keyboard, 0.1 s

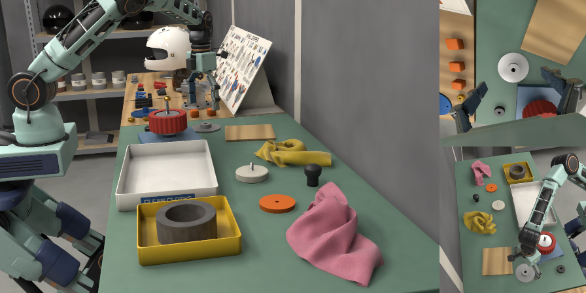R -71 397 1644, 0 100 0, 56 0 -83, 131. Base. Camera 480, -1 31 95, 100 4 0

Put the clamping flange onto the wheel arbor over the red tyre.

> d1 f11 x39
